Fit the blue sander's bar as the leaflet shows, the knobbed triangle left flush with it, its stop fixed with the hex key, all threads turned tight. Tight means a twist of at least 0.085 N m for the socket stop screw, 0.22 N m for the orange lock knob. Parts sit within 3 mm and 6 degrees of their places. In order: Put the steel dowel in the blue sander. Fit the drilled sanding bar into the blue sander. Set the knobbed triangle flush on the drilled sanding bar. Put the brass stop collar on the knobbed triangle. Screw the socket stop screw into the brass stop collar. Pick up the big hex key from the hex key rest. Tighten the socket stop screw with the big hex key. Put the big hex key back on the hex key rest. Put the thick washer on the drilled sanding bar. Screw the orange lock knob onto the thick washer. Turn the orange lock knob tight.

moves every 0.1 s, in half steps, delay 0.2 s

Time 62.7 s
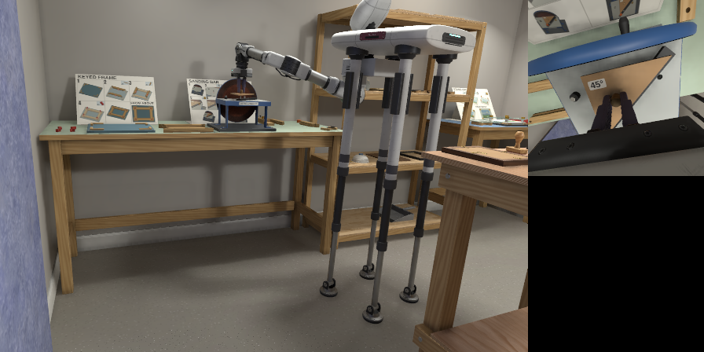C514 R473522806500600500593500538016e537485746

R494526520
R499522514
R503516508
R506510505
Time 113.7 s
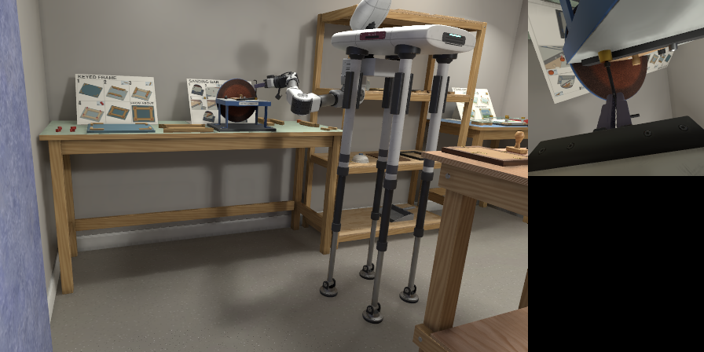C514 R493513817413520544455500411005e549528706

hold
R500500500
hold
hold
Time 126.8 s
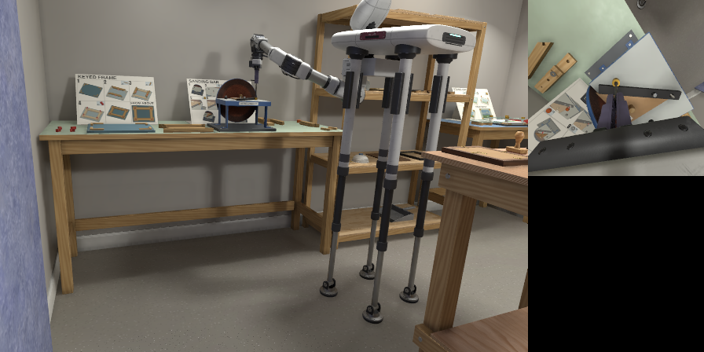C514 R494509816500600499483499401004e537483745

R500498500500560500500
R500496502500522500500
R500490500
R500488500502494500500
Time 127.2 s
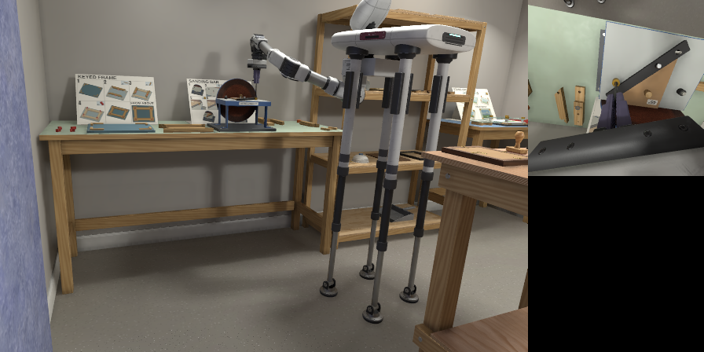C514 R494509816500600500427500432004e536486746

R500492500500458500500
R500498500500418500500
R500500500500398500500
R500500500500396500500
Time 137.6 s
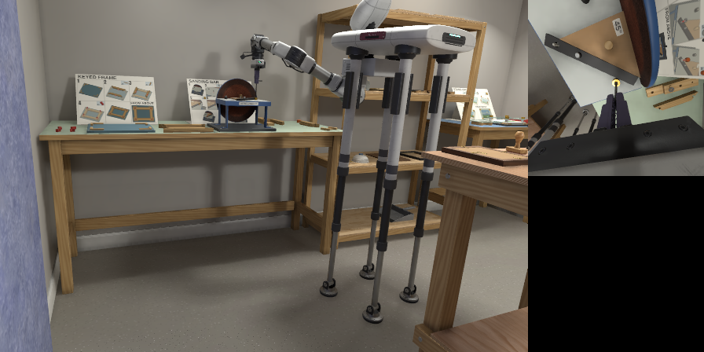C514 R494509816500600500473500596004e542474744

R500502500500600500500
R498502500500600500500
R498502500500600500500
R498502500500600500500
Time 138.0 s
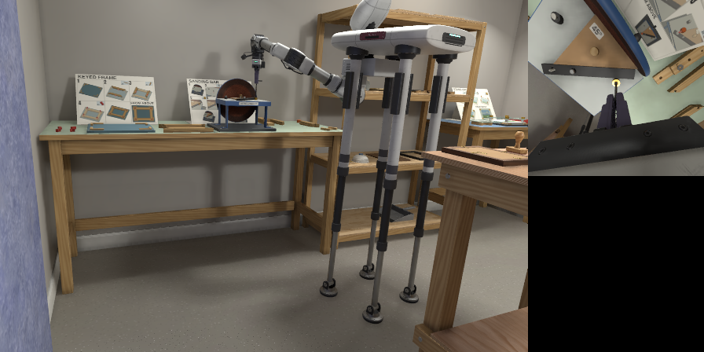C514 R494509816500600500519500598004e541477744

R498502500500600500500
R498502500500600500500
R500502500500600500500
R500502500500598500500
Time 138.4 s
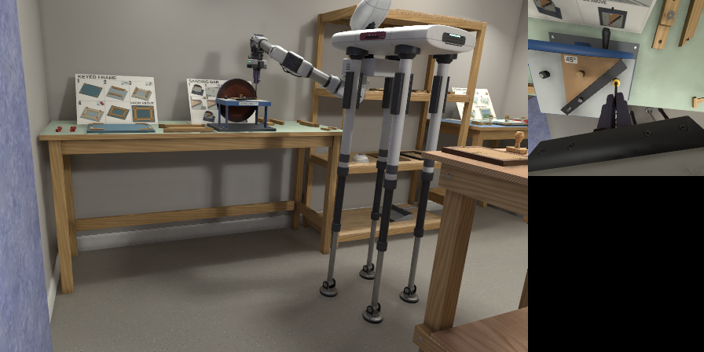C514 R494509816500600500580500560004e539480744

R500502500500584500500
R498502500500566500500e498502502
R498502500500558500500e504490496
R500502500500556502500
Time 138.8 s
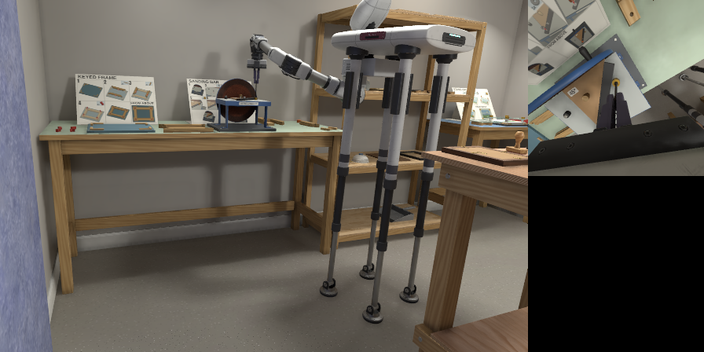C514 R494509816500600500600500495004e537484745

R500502500500558502500
R500502500500554500500
R498502500500534500500
R498502500500514500500
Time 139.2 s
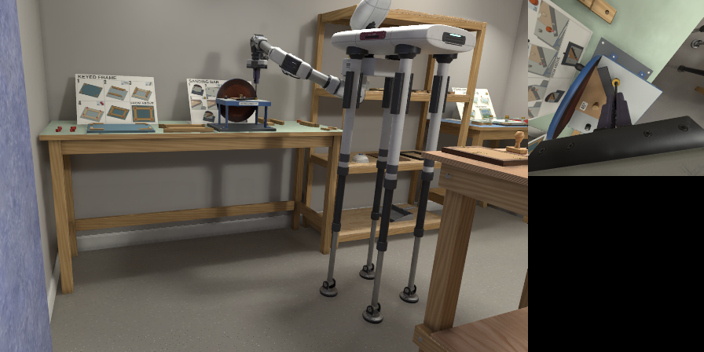C514 R494509816500600500589500454004e538483745

hold
hold
R500502500500482500500
R500502500500466500500
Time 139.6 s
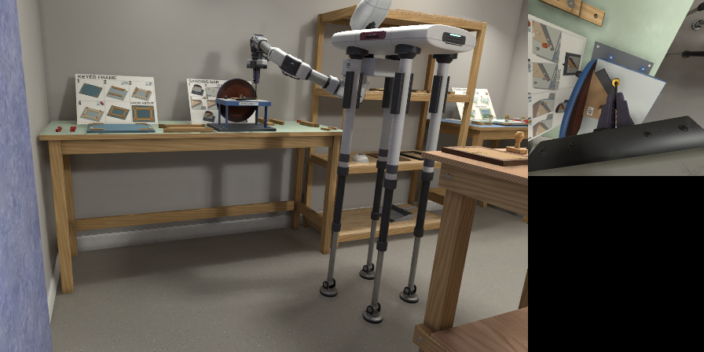C514 R494509816500600500581500442004e537483745

R500502500500472500500
hold
hold
R498502500500516500500
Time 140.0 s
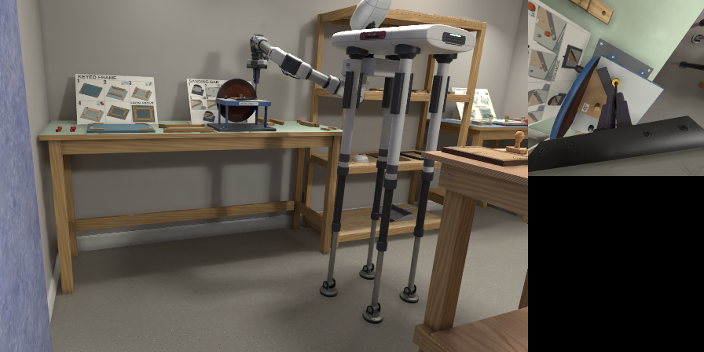C514 R494509816500600500589500455004e538483745

R498502500500532500500
R500502500500540500500
R500502500500538500500
R500502500500526500500
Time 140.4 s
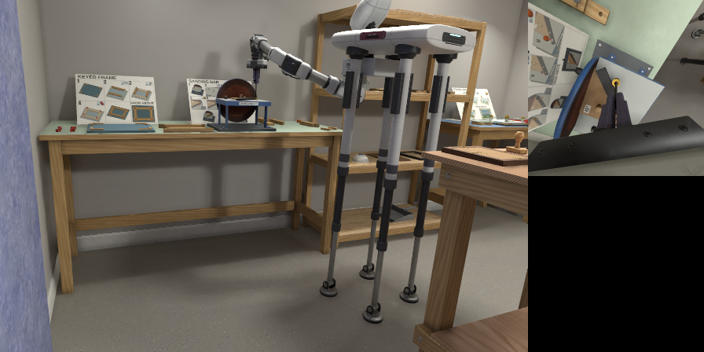C514 R494509816500600500584500446004e537483745

hold
hold
R500502500500484500500
R500502500500466500500
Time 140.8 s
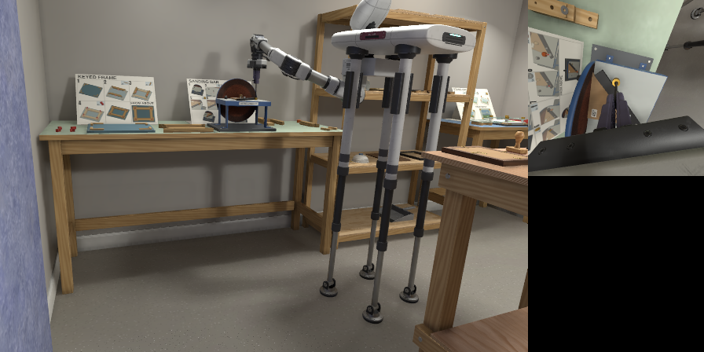C514 R494509816500600500574500433004e537484745

R500502500500472500500
hold
hold
hold
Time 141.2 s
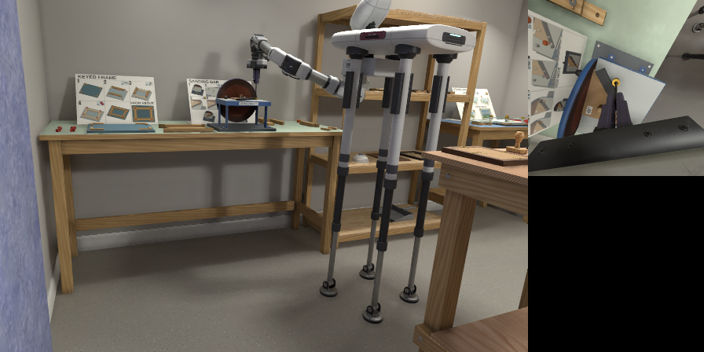C514 R494509816500600500584500445004e537483745

R500500500500500500516
hold
hold
hold
hold
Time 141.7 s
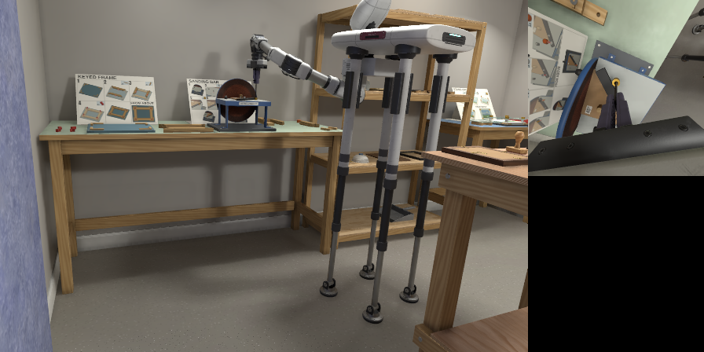C514 R494509816500600500584500446011e538483745

hold
R500484500
R500466500500502500510
R500450500503510506500
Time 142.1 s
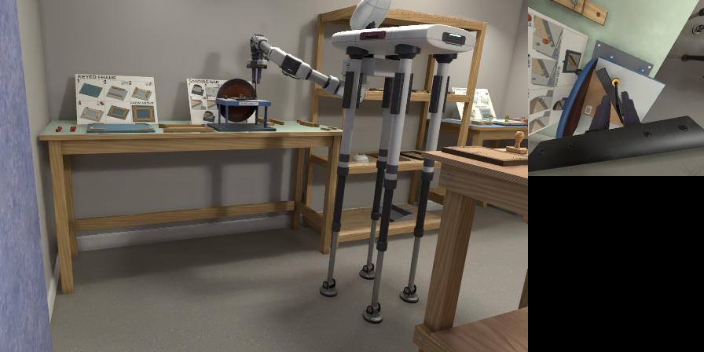C514 R494509816500600500584500446020e538483745

R500442500509520515500
R507440495513534527500
R513444491516548540500
R522460484515554548500
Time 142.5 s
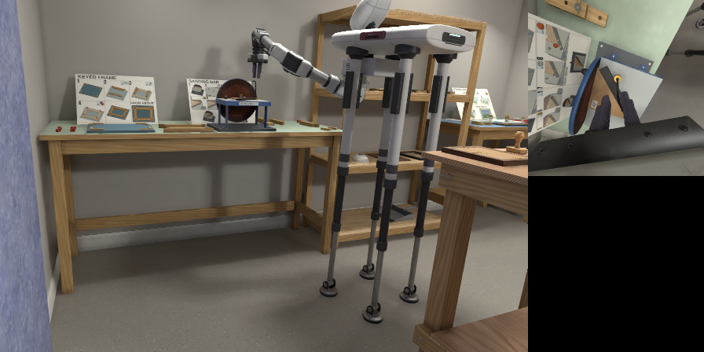C514 R494499816495600503580506440021e539479745

R528480481513554550500
R530500481509552551500
R528512483505548555500
R521520486501546556500
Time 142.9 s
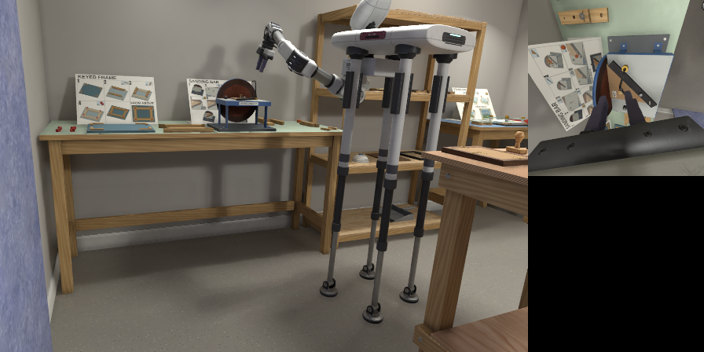C514 R498491813467592520546534418030e544480727

R517526490498544558500
R513532491494540562500
R509536495492536564500
R500540500488532565500
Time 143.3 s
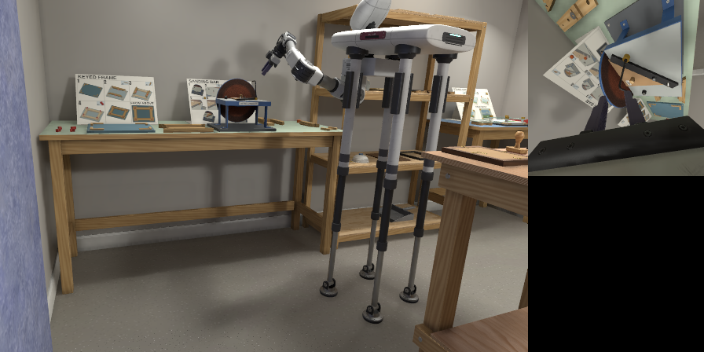C514 R503495810442573537498544410030e550492709

R491544505486528565500e525578454
R483546512486524565500e519580468
R474544518486518563500e510576483
R474538518490510545500
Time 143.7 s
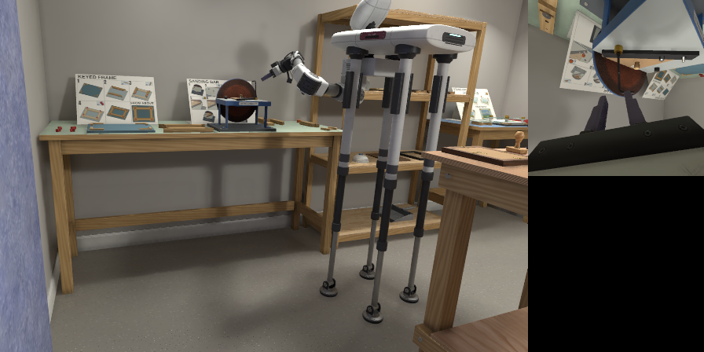C514 R503503810424544548459524412030e556507697

R478528516493506525500
R487514509
hold
R500500500
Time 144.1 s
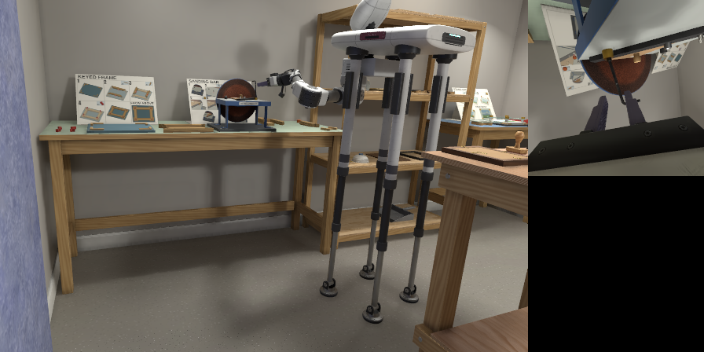C514 R498511814418522553446501416030e557519696

hold
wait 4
R489502507
R481506512
R476510516
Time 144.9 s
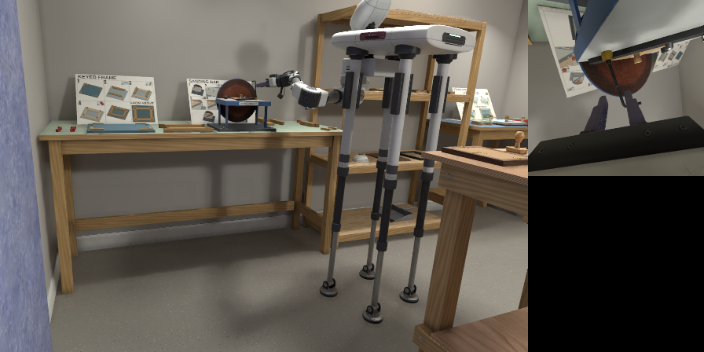C514 R498512814418521553445500416030e556520696

R479508514
R485504507
R496502502
hold
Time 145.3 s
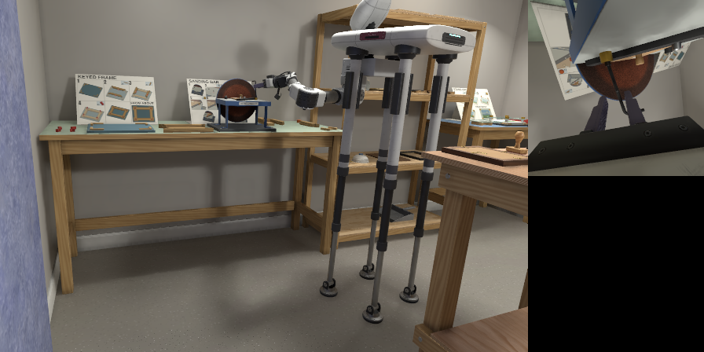C514 R493513817418521553445500416030e554521699

hold
R500500500500500500470
hold
hold
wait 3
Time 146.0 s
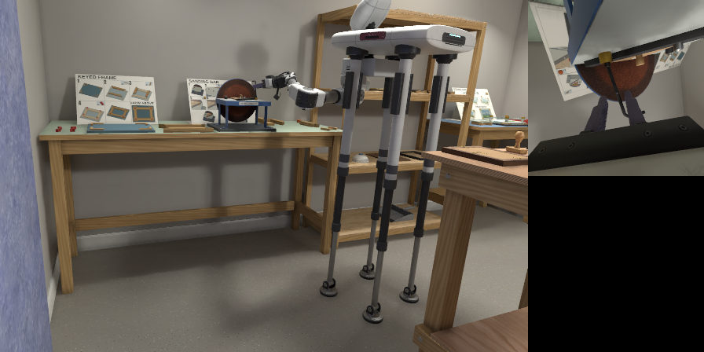C514 R493513817418521553445500416030e553521699

hold
hold
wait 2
R500484500
R502466500
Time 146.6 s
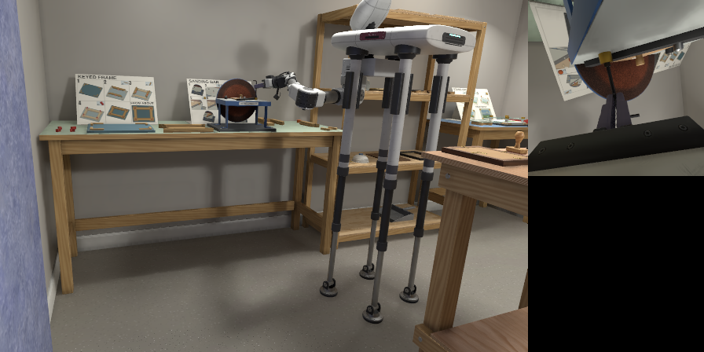C514 R493513817418521553445500416005e553521699

R516454504492500501500
R534452505482502500500
R563464510474504499500
R589482515466506499500
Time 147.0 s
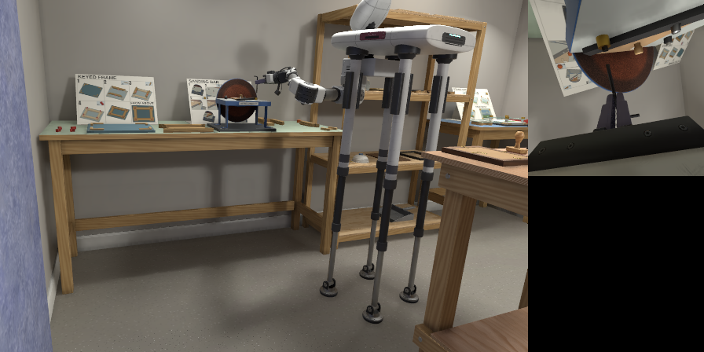C514 R495506817418523553445497416005e553515699

R611504519454510498500e505394527
R622518522446514495500e506388539
R627532520440518494500e490416557
R625540518436520494500e464454579
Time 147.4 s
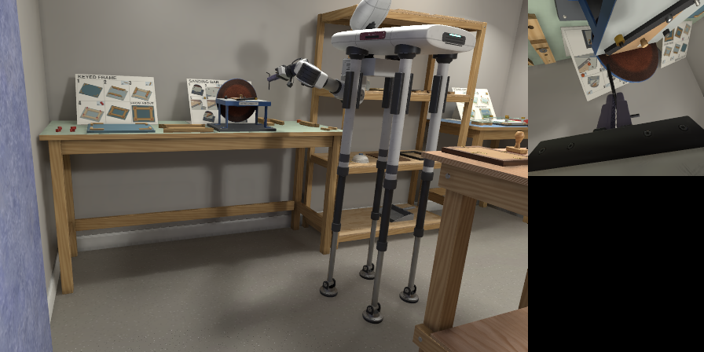C514 R515504821421538548441475424005e554494702

R623544518435526492500e448480597
R621546518435530488500e449482610
R619550516435532486500e465466611
R615550515437536486500e481454611
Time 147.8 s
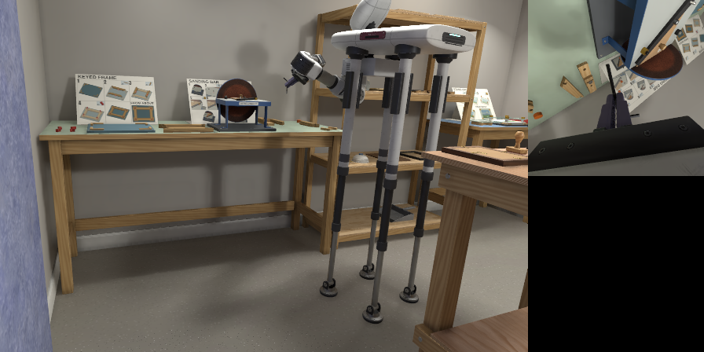C514 R541512825431562537428449453005e548481717

R613552515441538482500e481470617
R613556515444540480500e471502632
R615560515446542479500e477512636
R617562513448544475500
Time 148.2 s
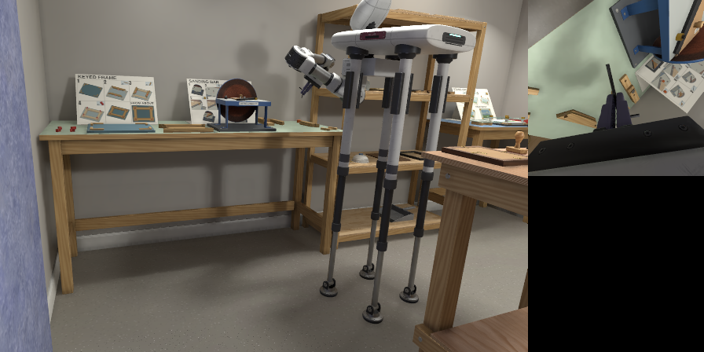C514 R565522828447583521415447497005e543474741

R617564513452544473500
R613570513458544474500
R607578513463540472500
R601582512469536473500
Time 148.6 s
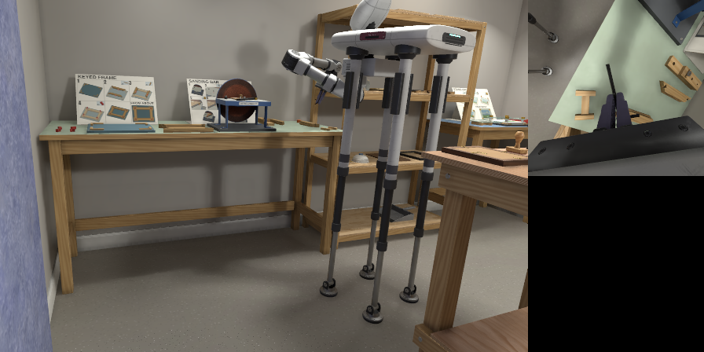C514 R590536831467594502414469541005e540476769

R581582510476530478500
R556580507484522482500
R530564503491512489500
R512544501497506494500
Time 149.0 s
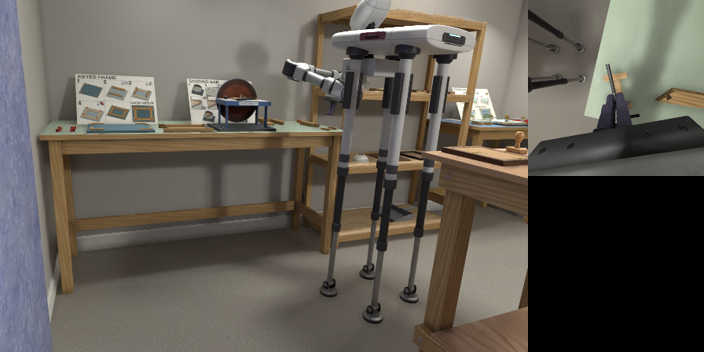C514 R609553834482598487424495565005e542487794

R504520500
R500506500
hold
hold
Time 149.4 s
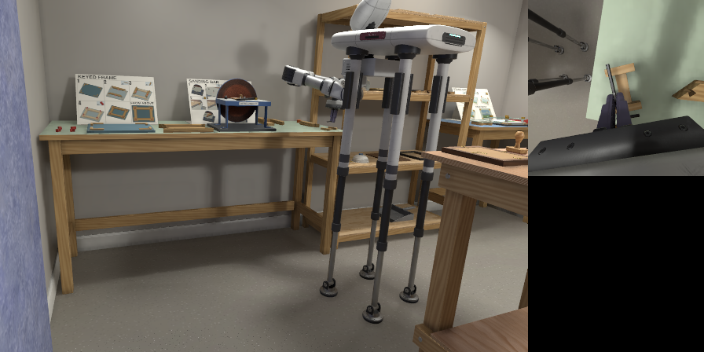C514 R611561834486598485427500569005e542494799

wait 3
R502512502
R504524504
R503536506
R503538506
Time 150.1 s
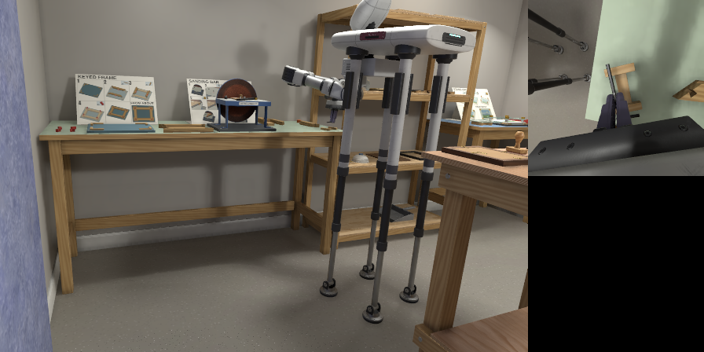C514 R612563834486598485427500569005e542494799

R504532504500500498500
R502522502
R500512500
hold
